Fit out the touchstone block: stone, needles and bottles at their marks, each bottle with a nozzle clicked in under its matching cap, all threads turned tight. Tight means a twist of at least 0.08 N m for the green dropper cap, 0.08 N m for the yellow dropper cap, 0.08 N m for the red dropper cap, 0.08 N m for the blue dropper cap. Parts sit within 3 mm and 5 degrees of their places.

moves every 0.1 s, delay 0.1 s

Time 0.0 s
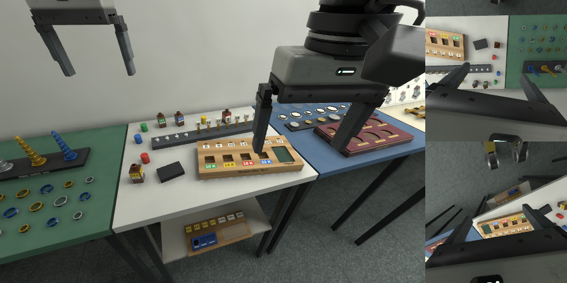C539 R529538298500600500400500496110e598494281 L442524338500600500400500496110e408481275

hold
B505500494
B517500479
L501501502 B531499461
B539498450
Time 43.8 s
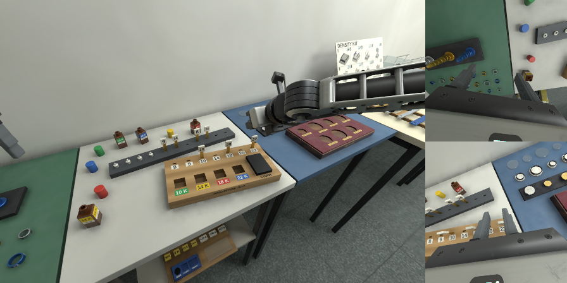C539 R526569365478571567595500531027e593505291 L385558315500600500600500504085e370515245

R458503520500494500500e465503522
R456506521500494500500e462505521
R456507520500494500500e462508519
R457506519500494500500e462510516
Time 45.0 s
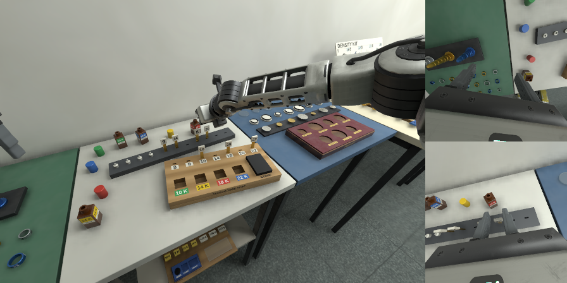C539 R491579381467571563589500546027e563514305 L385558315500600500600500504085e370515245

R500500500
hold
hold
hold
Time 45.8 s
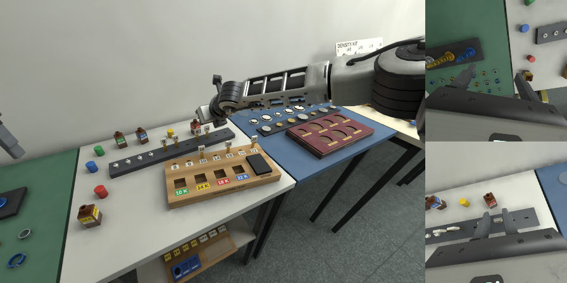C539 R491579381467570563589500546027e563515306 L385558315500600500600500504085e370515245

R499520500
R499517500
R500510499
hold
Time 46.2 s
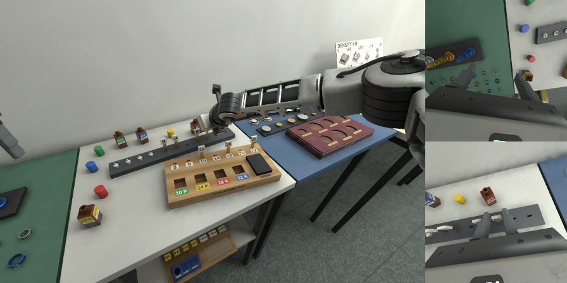C539 R491587381467571563589500546027e562520306 L385558315500600500600500504085e370515245

R500500500
R500500500500500500489
hold
hold
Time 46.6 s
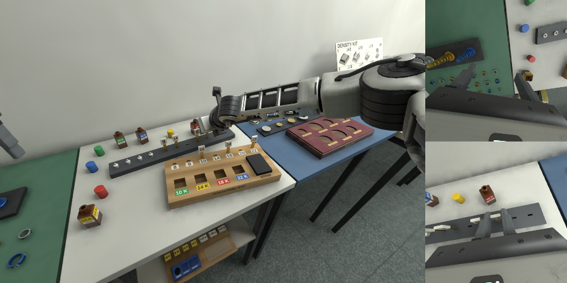C539 R491587381467570563589500546019e562520306 L385558315500600500600500504085e370515245

hold
R500500500499500500496
hold
hold
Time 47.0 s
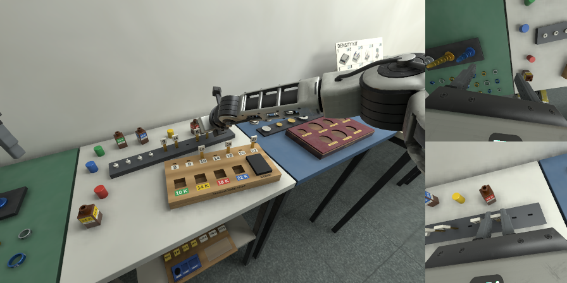C539 R491587381467571562589500546019e562520306 L385558315500600500600500504085e370515245

hold
R500492500
R502483499501501500500
R508477494501502500500e509482496
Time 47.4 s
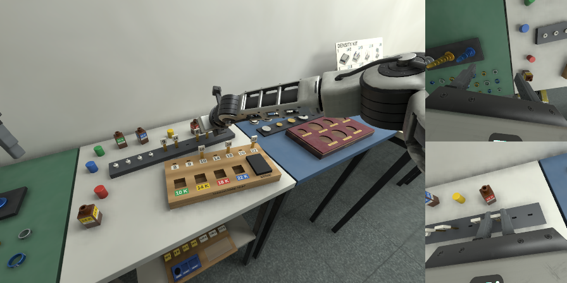C539 R491585381467571563589500546019e563518306 L385558315500600500600500504085e370515245

R515477489500503500500
R526484481500505500500
R535492475500506500500
R539497472500507500500
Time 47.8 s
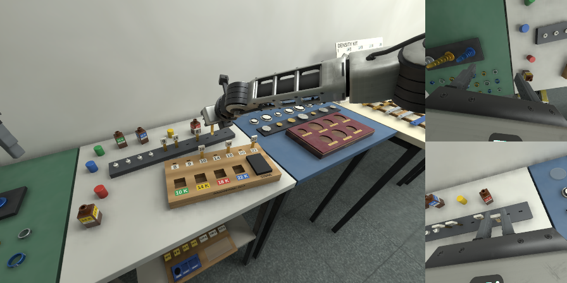C539 R500576374471570565591500541019e575510302 L385558315500600500600500504085e370515245

R539498472500507500500e536493484
R536499474500507500500e531494484
R530501477500506500500
R519506486500504500500
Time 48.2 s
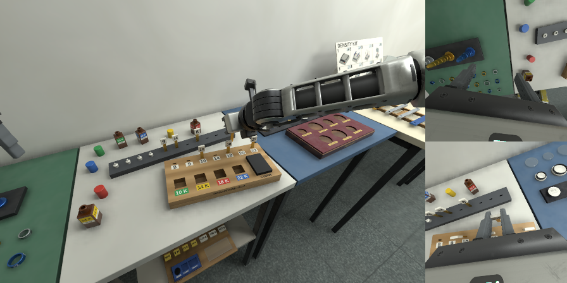C539 R516575362478570568595500531019e589508295 L385558315500600500600500504085e370515245

R509509494
R503508498
hold
hold
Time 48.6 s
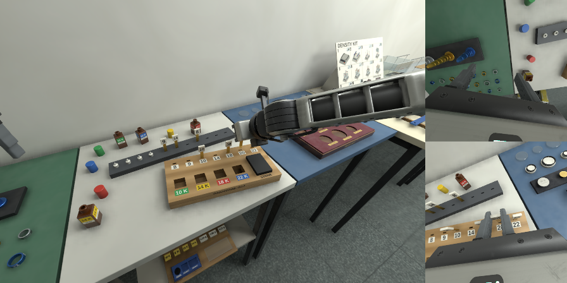C539 R520578359480570569596500529019e591510294 L385558315500600500600500504085e370515245

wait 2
R500501500
R500503500
R500505500
R499506500
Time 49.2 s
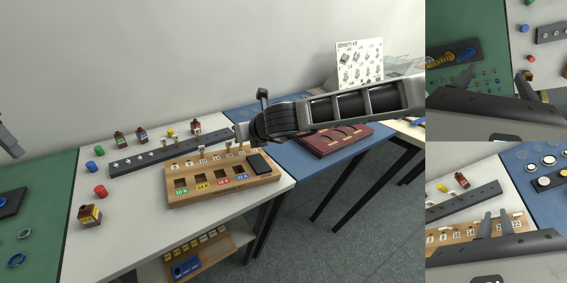C539 R520579359480570569596500529019e591511295 L385558315500600500600500504085e370515245

R499504500
hold
hold
R501504500
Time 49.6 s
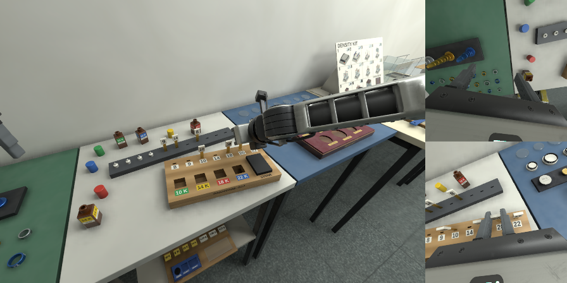C539 R520580359480570569596500529019e591512295 L385558315500600500600500504085e370515245

R500508500
R500509500
R500508500
hold
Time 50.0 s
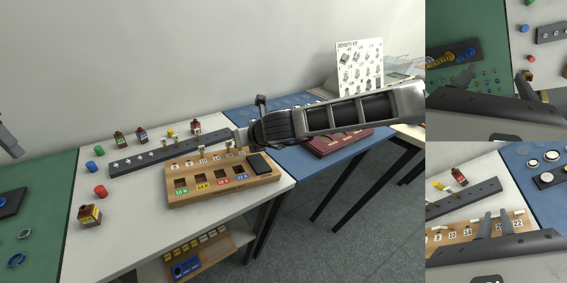C539 R520584359480570569596500529019e591514296 L385558315500600500600500504085e370515245

hold
R500500500
R500500500500500500510
R500500500500500500508
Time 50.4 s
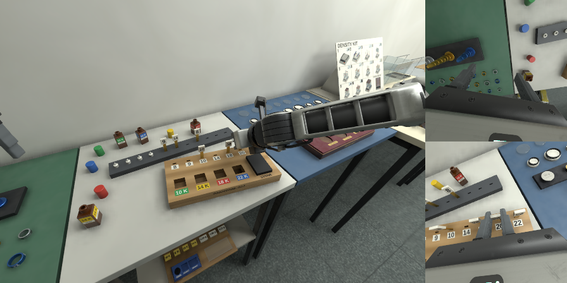C539 R520584359480570569596500529029e591515296 L385558315500600500600500504085e370515245

hold
hold
hold
hold
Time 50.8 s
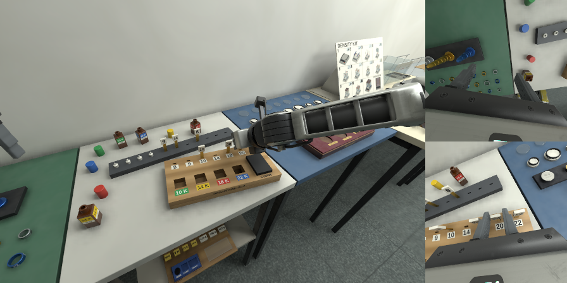C539 R520584359480570569596500529027e591515296 L385558315500600500600500504085e370515245

hold
hold
hold
hold
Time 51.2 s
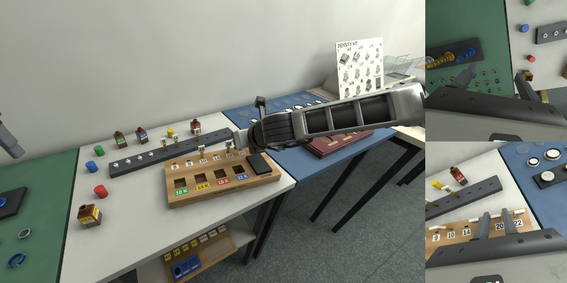C539 R520584359480570569596500529027e591515296 L385558315500600500600500504085e370515245

hold
hold
hold
hold
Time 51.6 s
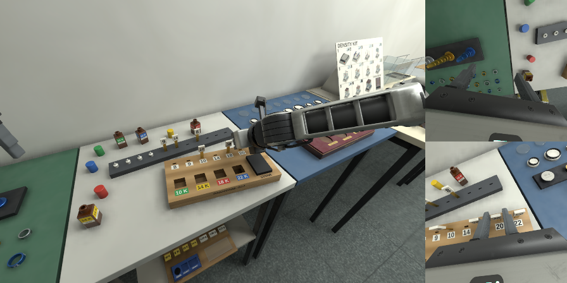C539 R520584359480570569596500529027e591515296 L385558315500600500600500504085e370515245

hold
hold
hold
hold
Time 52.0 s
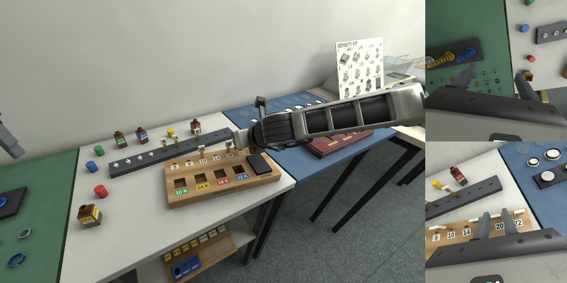C539 R520584359480570569596500529027e591515296 L385558315500600500600500504085e370515245

hold
R500491500e499490498
R500480500
R498469501
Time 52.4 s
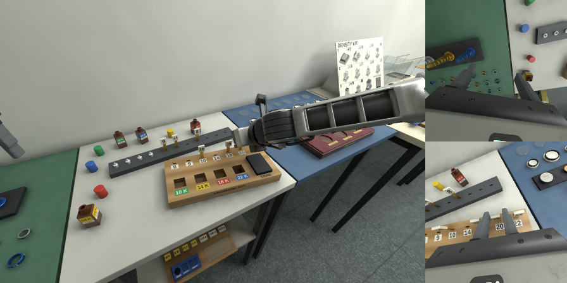C539 R520580359480570569596500529027e591511295 L385558315500600500600500504085e370515245

R495464502
R484473507500498500500e488483501
R472488513499495500500e476490510
R462501518499494499500e469500516
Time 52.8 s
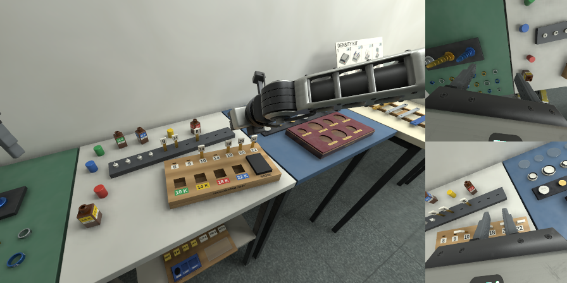C539 R513569363477570567595500532027e586504296 L385558315500600500600500504085e370515245

R457507519500494500500e462507519
R455511520500494500500e460511518
R455511520500493500500e460512515
R458510518500493500500
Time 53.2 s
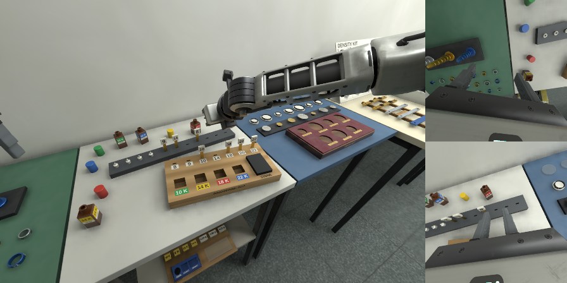C539 R493573371471571564591500541027e568508303 L385558315500600500600500504085e370515245

R464510516500495500500
R477512511500497500500
R489512505
R497507501
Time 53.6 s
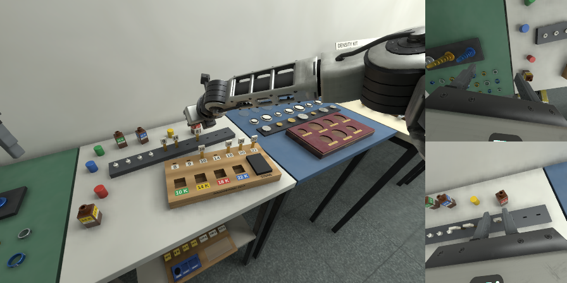C539 R482578376468571563589500546027e558514306 L385558315500600500600500504085e370515245

hold
R500501500500499500500
hold
hold
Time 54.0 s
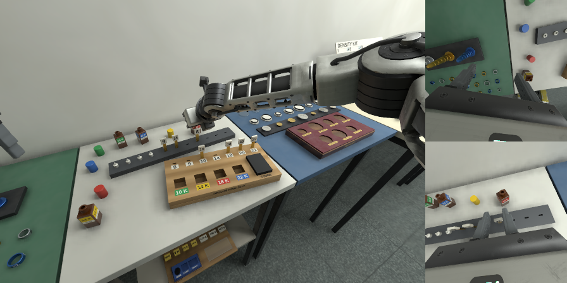C539 R482578376467571562589500546027e558514306 L385558315500600500600500504085e370515245

hold
R500509499
R500518499500501500500
R500520500
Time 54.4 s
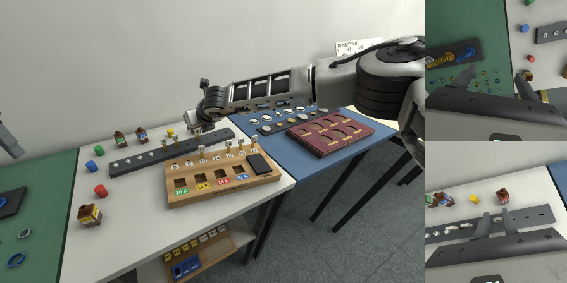C539 R482582376468571563589500546027e557517306 L385558315500600500600500504085e370515245

R500517500
R500510500
hold
hold
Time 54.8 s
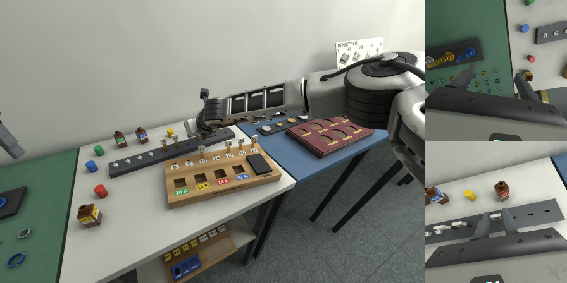C539 R482587376468571563589500546027e557520307 L385558315500600500600500504085e370515245

R500500500500500500489
hold
hold
hold
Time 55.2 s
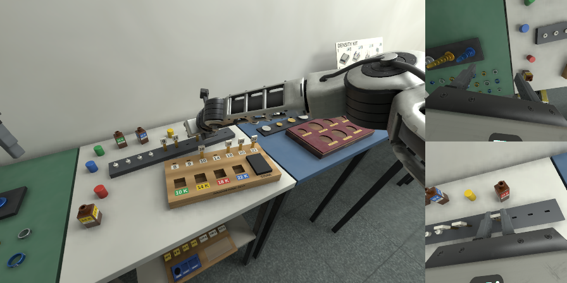C539 R482587376468571563589500546019e557520307 L385558315500600500600500504085e370515245

R501500500500500500496
hold
hold
hold
R500491500e499491499
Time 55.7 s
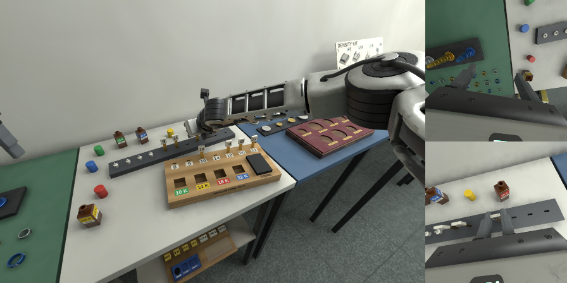C539 R482587376468571563589500546019e557520307 L385558315500600500600500504085e370515245

R499482498
R495476491500502500500
R491477482500503500500
R486484471500505500500
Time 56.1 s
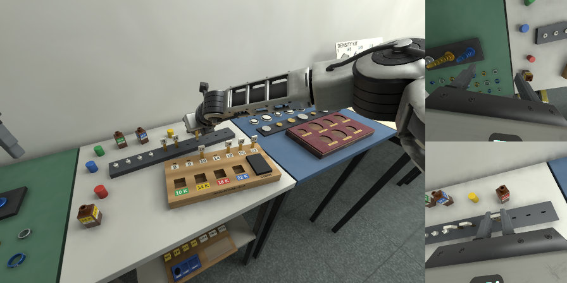C539 R481579373469571563590500544019e557513306 L385558315500600500600500504085e370515245

R482493462500506500500
R480497458500507500500e483488497
R479498457500507500500
R481499460500507500500
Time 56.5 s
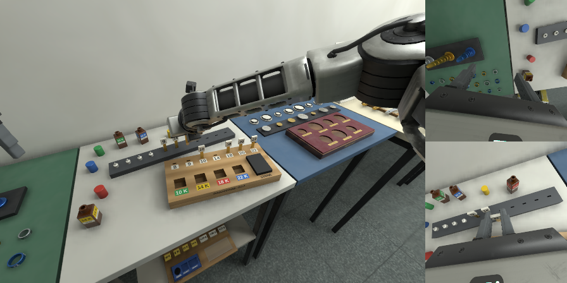C539 R473575356475571566594500535019e550508305 L385558315500600500600500504085e370515245

R484500466500506500500
R490505479
R495509491499501500500
R499507497
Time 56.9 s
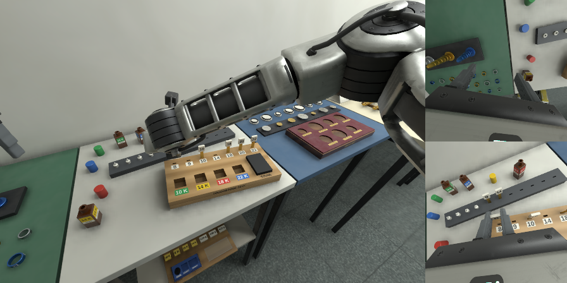C539 R467577344480571568596500529019e544509304 L385558315500600500600500504085e370515245

hold
R500500500
hold
hold
hold
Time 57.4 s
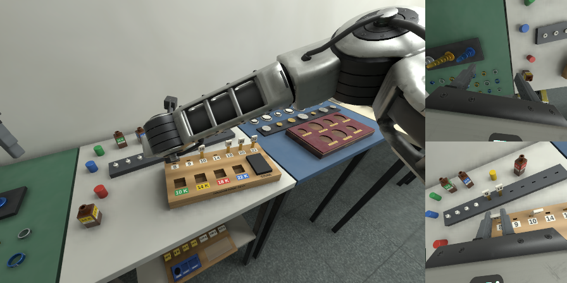C539 R467578344480571567596500529019e544509304 L385558315500600500600500504085e370515245

R500503500
R500506499
R500507499
R500506500e496501500
R500504500
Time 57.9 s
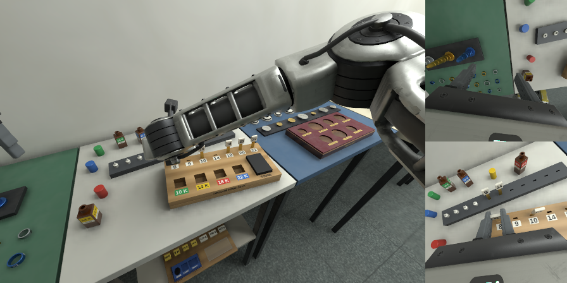C539 R467580343480571567596500529019e543510305 L385558315500600500600500504085e370515245

hold
hold
hold
R500507500
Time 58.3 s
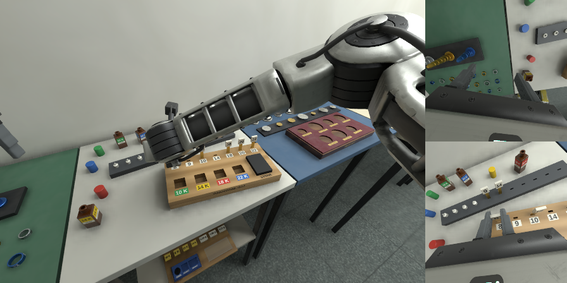C539 R467581343480571567596500529019e543510305 L385558315500600500600500504085e370515245

R500513500
R500510500
hold
hold
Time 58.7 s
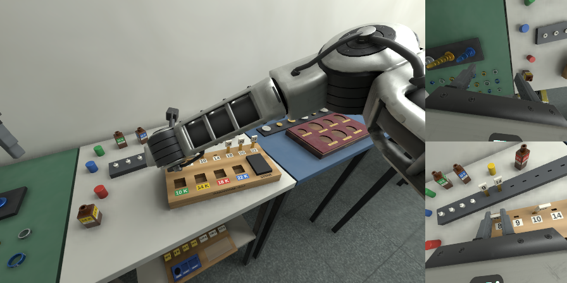C539 R467585343480571567596500529019e543512305 L385558315500600500600500504085e370515245

R500500500500500500510
R500500500500500500508
hold
hold
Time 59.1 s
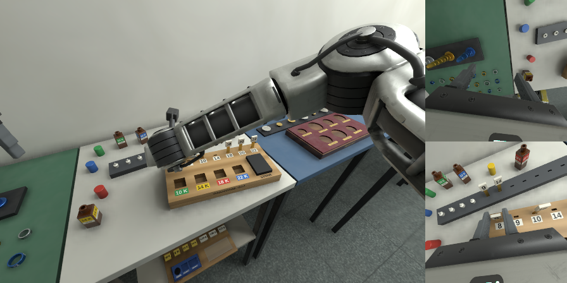C539 R467585343479571567596500529027e543512305 L385558315500600500600500504085e370515245

hold
hold
hold
hold
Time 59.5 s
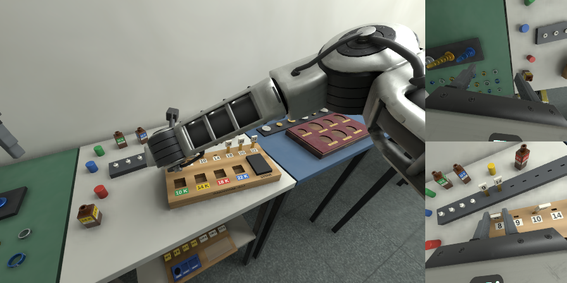C539 R467585343479571567596500529027e543512305 L385558315500600500600500504085e370515245

hold
hold
hold
hold
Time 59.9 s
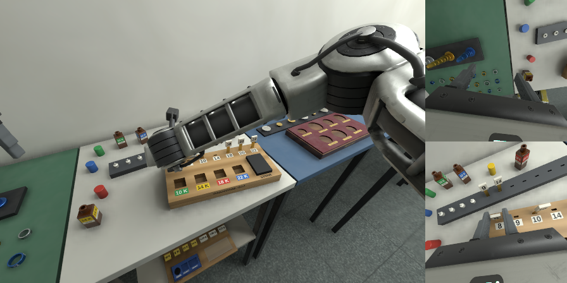C539 R467585343480571567596500529027e543512305 L385558315500600500600500504085e370515245

R500492500
R500482501
R500472502
R499468506500499500500
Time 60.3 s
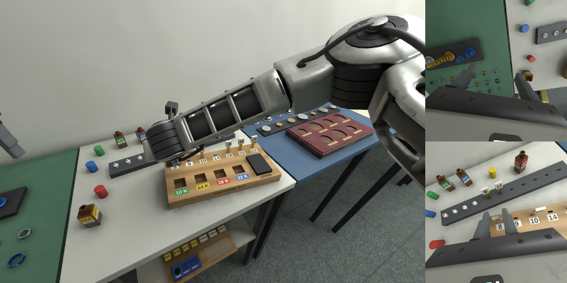C539 R467577344480571567596500529027e544509304 L385558315500600500600500504085e370515245

R497478521500495500500e506491498
R496492537500491500500e505501501
R496500544500490500500
R496503541501490500500
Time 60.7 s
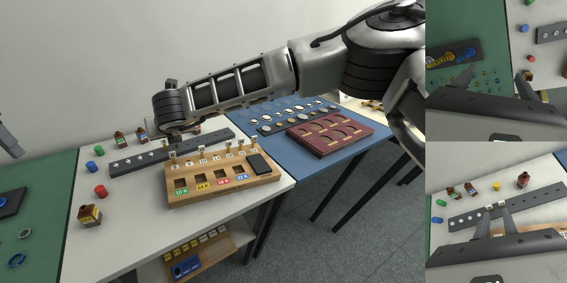C539 R466572357472571565592500539027e546508304 L385558315500600500600500504085e370515245

R497508530501493500500
R498512519500496500500
R499515509500498500500
R500514502
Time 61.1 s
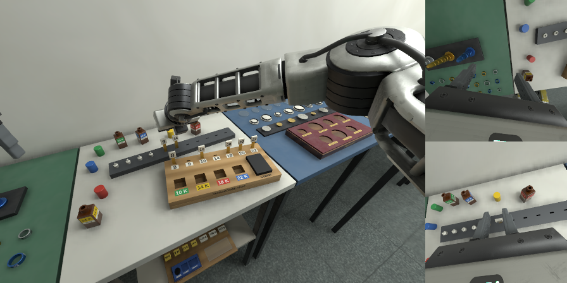C539 R465576367468571563589500546027e545514306 L385558315500600500600500504085e370515245

R500509499
hold
hold
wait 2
R500509500
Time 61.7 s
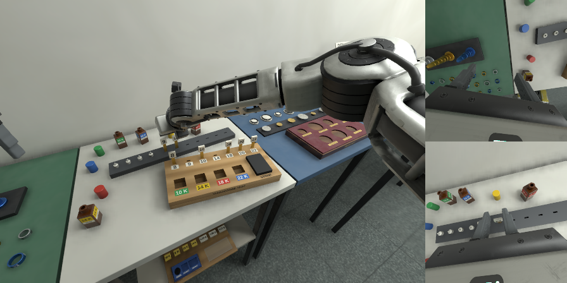C539 R465579367468571563589500546027e545516306 L385558315500600500600500504085e370515245

R500518500
R500520500
R500517500
R500510500
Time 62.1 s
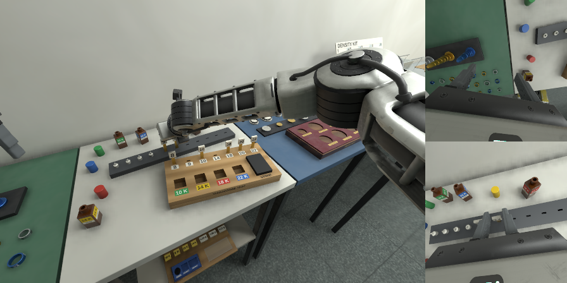C539 R465586367468571563589500546027e544521307 L385558315500600500600500504085e370515245

R500503500
hold
hold
R500500500500500500489
hold
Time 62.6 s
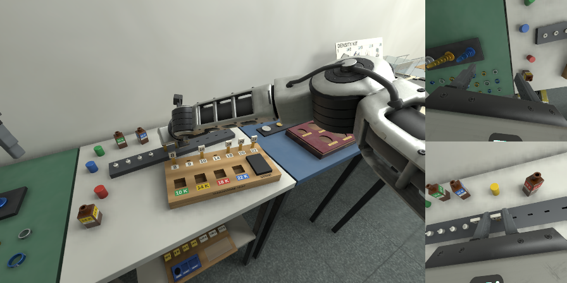C539 R465587367468571563589500546026e544521307 L385558315500600500600500504085e370515245

hold
hold
R500500500500500500496
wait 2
R500491500e500492499
R501481500e503485498
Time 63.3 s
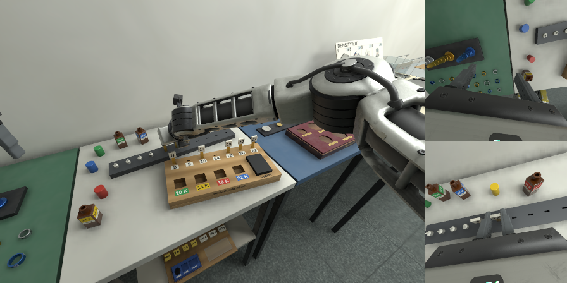C539 R465586367468571563589500546019e544520306 L385558315500600500600500504085e370515245

R509476497500501500500e511481498
R518477492500503500500
R531485487500505500500
R542494483500507500500
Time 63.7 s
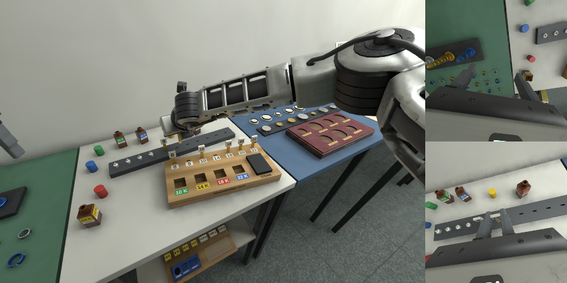C539 R473577363470571564591500542019e552512306 L385558315500600500600500504085e370515245

R547498482499507500500e538488495
R546499482499507500500e536489493
R542500483500507500500e533492492
R537501486500506499500
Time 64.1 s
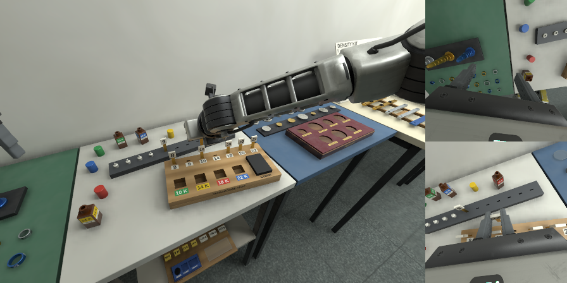C539 R492576356477570567595500532019e569507303 L385558315500600500600500504085e370515245

R524506491499504499500
R510509496
R503508499500501500500
hold
